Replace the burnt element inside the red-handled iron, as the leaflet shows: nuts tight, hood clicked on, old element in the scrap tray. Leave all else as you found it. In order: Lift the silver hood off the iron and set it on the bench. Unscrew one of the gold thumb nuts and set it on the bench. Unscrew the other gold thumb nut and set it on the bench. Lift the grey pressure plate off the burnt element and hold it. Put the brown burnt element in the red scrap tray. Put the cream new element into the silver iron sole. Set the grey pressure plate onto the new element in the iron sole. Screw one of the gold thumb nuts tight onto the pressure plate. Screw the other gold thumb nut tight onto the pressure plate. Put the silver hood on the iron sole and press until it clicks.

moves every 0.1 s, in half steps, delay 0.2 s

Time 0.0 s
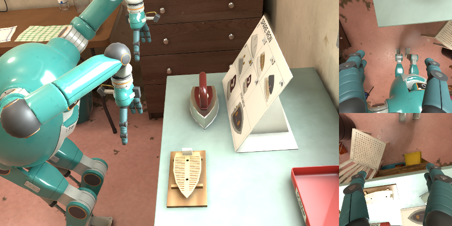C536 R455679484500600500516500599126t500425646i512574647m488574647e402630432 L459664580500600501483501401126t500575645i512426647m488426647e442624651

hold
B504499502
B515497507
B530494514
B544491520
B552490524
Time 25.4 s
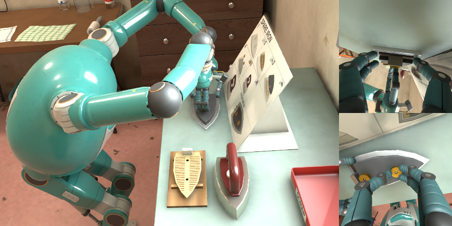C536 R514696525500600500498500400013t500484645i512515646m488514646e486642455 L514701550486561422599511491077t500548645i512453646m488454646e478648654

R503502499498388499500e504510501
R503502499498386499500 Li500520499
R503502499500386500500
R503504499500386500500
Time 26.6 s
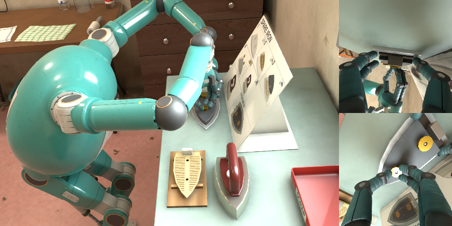C536 R514695525500600500566500575014t500484645i512516646m488514646e489651455 L514701550486561422599511491077t500548646i512453647m488454646e478648654

Rt500497500i500503500m500503500
Li500522498
hold
R502500501500504500500
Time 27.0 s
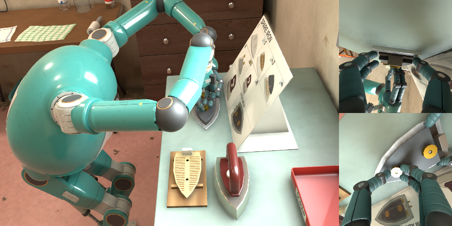C536 R514696525500600500556500583020t500481645i512519647m488518646e489652455 L514701550486561422599511491077t500547646i512453647m488454646e478648654

R502498501500524500500
R501498503500548500500e497486501
R499498502500578500500
R500498500500600500500i500501500 Lt500487499i500523497
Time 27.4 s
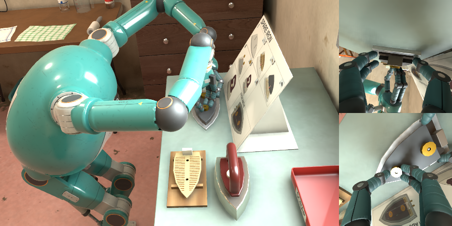C536 R514695525500600500570500572022t500480645i512519647m488518646e489651455 L514701550486561422599511491077t500547646i512453647m488454646e478648654

R502500501500610500500m500501500
R502500501500612500500t500499500m500501500e496482501
R501500503500612500500
R501502503503614499500m500501500
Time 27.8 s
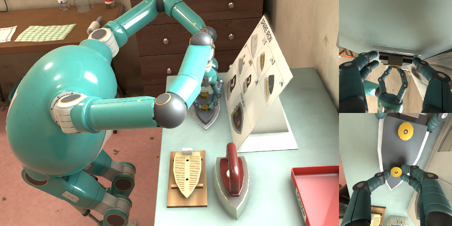C536 R513695525500600500600500501022t500480645i512520647m488519646e488648455 L514701550486561422599511491077t500548646i512453647m488454646e478648654

R501502503501614498500t500499500 Lt500486499
R502500501500612500500m500501501e496484501 Li500523497
R502500501500612500500
R504500501500612500500
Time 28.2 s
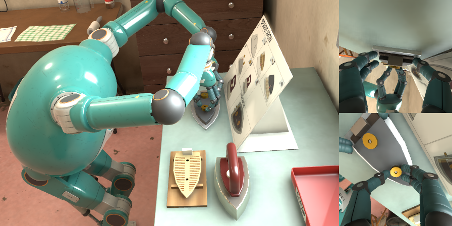C536 R513695525500600500566500425024t500479645i512520647m488520646e487645455 L514701550486561422599511491077t500548645i512453647m488454646e478648654

R504502501502612501500e496482505
R504500501500612500500 Li500524497
R503500499500612500500
R502502501500612500500
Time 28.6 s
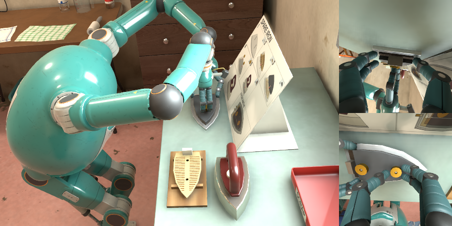C536 R514695525500600500498500400025t500479645i512520647m488520647e486642455 L514701550486561422599511491077t500548645i512453647m488454646e478648654

R503500499500612500500e492476504 Lt500485499
R503500499500612500500
R501500498500612500500
R503502499500614500500
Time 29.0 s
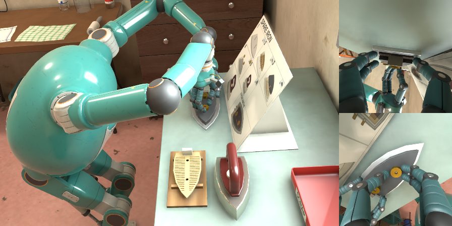C536 R514695525500600499424500434025t500479645i512520647m488520647e485638456 L514701550486561422599511491077t500548645i512453647m488454646e478648654

R503500499500614500500 Li500525497
R500500500500612500500e490476503
R500500500500614500500
R501502498500612500500
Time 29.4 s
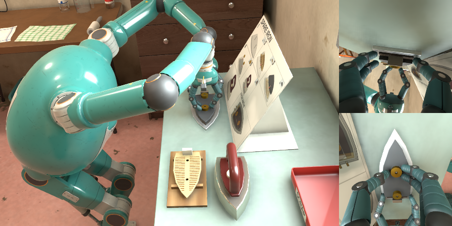C536 R514695525500600500401500514025t500479645i512520647m488520647e484635456 L514701550486561422599511491077t500548645i512453647m488454646e478648654

R501504498500612500500
R500502500500612500500
R500506500500614500500e490478505 Lt500484499
R500508500500604500500t500503501i500495500m500495500
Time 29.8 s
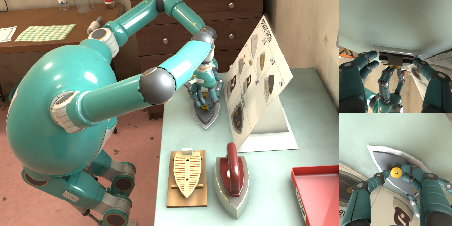C536 R514695525499600500454500589025t500479645i512520647m488520647e482630457 L514701550486561422599511491077t500548645i512453647m488454646e478648654

R500506500500562500500t500504501i500494500m500494500 Li500526497
R502504501500516500500t500505500m500494500
R503502499500496500500i500499500m500497500
R503502499500486500500t500506497i500496498m500496498
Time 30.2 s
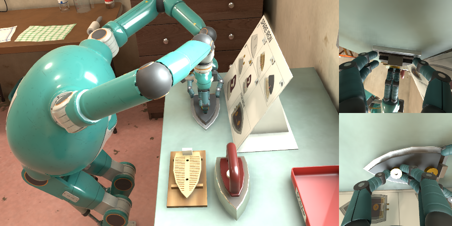C536 R514697525500600500500500600018t500481646i512517647m488516647e481627458 L514701550486561422599511491077t500548645i512453647m488454646e478648654

R503502499500448500500t500511495i500491496m500492496
R502502501500408500500t500515494i500488495m500489495
R502500501500390500500t500513495m500489496
R502500501500384500500e506514496 Li500527496
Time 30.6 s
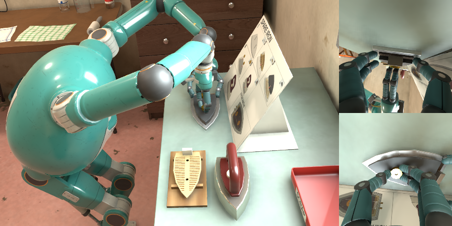C536 R514697525500600500463500593015t500483645i512516646m488515646e482630457 L514701550486561422599511491077t500548645i512453647m488454646e478648654

R502500501500384500500
R502500501498384499500
R502500501498384499500 Lt500483498
R502500501499384502500
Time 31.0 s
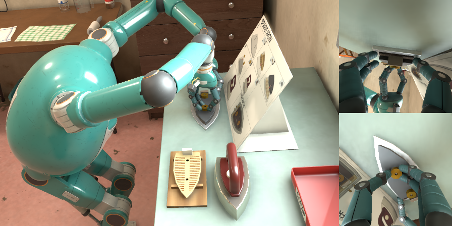C536 R514697525500600500405500532015t500483645i512515646m488515646e483634456 L514701550486561422599511491077t500548645i512453647m488454646e478648654

R502500501499384502500
R502500501500384500500e504512499
R500500500500384500500 Lt500483499
R500500500500384500500 Li500528496
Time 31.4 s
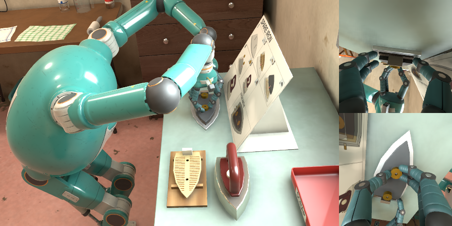C536 R514697525500600500409500458015t500483645i512515646m488515646e485638456 L514701550486561422599511491077t500548645i512453646m488454646e478648654

R500500500500386500500
R500500500500384500500
R500500500500384500500e503512497
R500500500500386500500 Lt500482499
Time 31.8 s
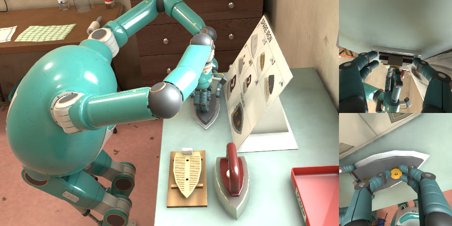C536 R514697525500600500484500401015t500483645i512515646m488515646e486642455 L514701550486561422599511491077t500548645i512453647m488454646e478648654

R500500500500386500500
R501500498500384500500
R501500498500384500500e501510496 Li500529496
R501500498498384499500
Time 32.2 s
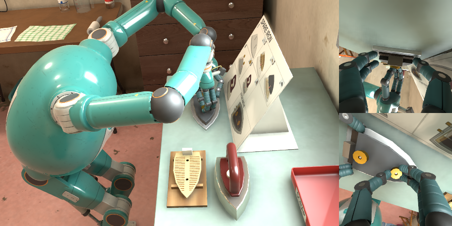C536 R514697525500600501564500424015t500483645i512515646m488515646e487646455 L514701550486561422599511491077t500548645i512453647m488454646e478648654

R501500498498386499500
R501500498500384500500
R501500498499384502500
R501500498499384502500e502508501
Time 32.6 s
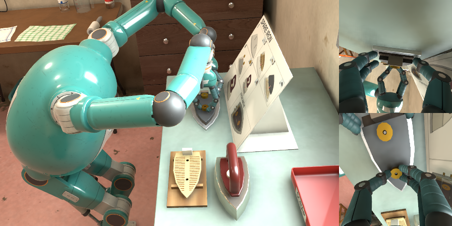C536 R513696525500600501600500500015t500483645i512515646m488515646e488649455 L514701550486561422599511491077t500548645i512453647m488454646e478648654

R503500499500384500500 Lt500481499
R503500499500392500500t500510496i500493498m500492497
R503500499500428500500t500503499i500498499m500497499
R503500499500470500500t500499500i500501500m500501500
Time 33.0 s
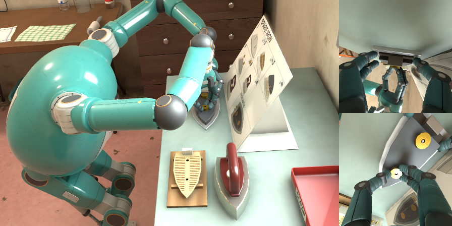C536 R514696525500600501567500574015t500483645i512515646m488515646e489651455 L514701550486561422599511491077t500548645i512453647m488454646e478648654

Rt500498500i500502500m500502500 Li500530495
Rt500497500i500503500m500503500
hold
Rm500502500
R500500500500504500500
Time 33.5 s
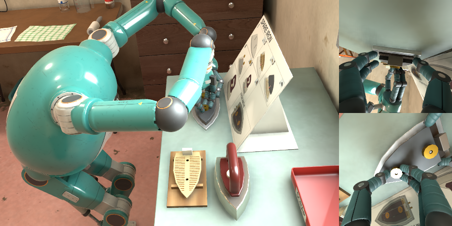C536 R514696525500600501556500583021t500480645i512519646m488518647e489652455 L514701550486561422599511491077t500548645i512453647m488454646e478648654

R500496500500522500500
R499490502500548500500 Li500531495
R501492503500578500500e497480503
R502498501500600500500 Lt500480499
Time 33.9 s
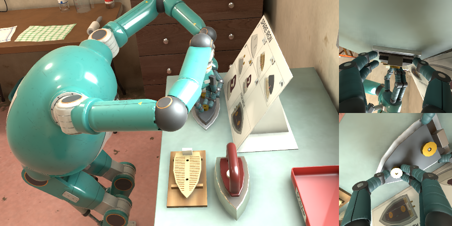C536 R513695525500600500570500571023t500479645i512519646m488519647e489651455 L514701550486561422599511491077t500548645i512453647m488454646e478648654

R502502501500610500500m500501500
R499502502500612500500i500501500
R501500503502614501500t500499500m500501500e496482501
R502500501502612501500 Lt500480498
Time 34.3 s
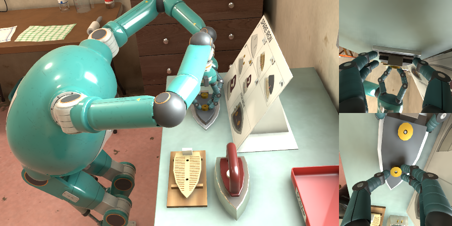C536 R513695525500600500600500500023t500479645i512520646m488520647e488648455 L514701550486561422599511491077t500548646i512453647m488454646e478648654

R502500501500612500500
R502502501500612500500
R501502503500612500500e496482505 Li500532495
R501500503500614500500
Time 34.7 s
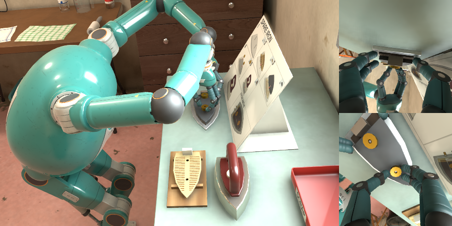C536 R514695525500600500566500425025t500478645i512520646m488520647e487645455 L514701550486561422599511491077t500548646i512453647m488454646e478648654

R504500501500614500500
R504500499500612500500
R503500499500612500500e494482500
R503500499500614500500
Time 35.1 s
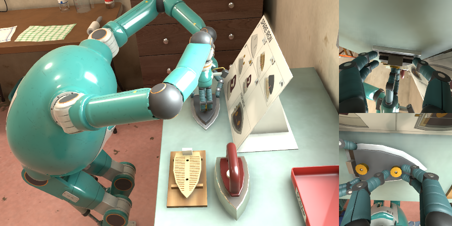C536 R514695525500600500498500400025t500478645i512520646m488520647e486642456 L514701550486561422599511491077t500548646i512453647m488454646e478648654

R502500501500614500500
R502502501500614500500e492478504
R503502499500612500500 Lt500479497
R503500499500612500500 Li500533494
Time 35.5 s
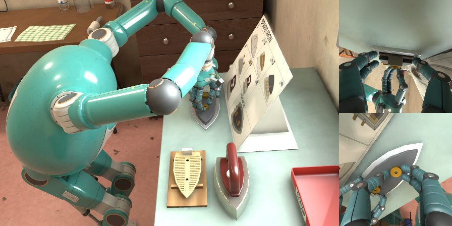C536 R514695525500600500418500443025t500478645i512520646m488520647e485637456 L514701550486561422599511491077t500548646i512453647m488454646e478648654

R501500498500612500500
R501500498500612500500e492480504
R501502498500614500500
R502500501500612500500
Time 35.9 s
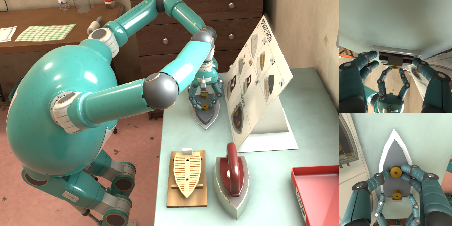C536 R514695525500600500403500524025t500478645i512520646m488520647e483633457 L514701550486561422599511491077t500548645i512453646m488454646e478648654

R501502498500612500500e490476505
R500504500500612500500 Li500534494
R500506500500612500500
R500508500500606500500t500504500i500496500m500496500
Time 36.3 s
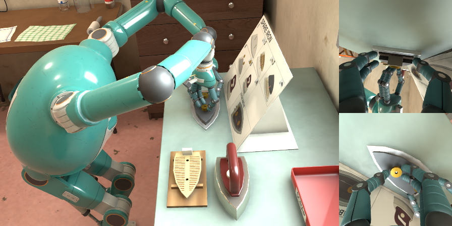C536 R514695525500600500445500583025t500478645i512520646m488520647e482630457 L514701550486561422599511491077t500548645i512453647m488454646e478648654

R500506500500564500500t500505500i500495500m500495500
R500504500500518500500m500495500
R502502501500496500500t500499500i500499500m500495500
R502502501500484500500t500503499i500498499m500497499
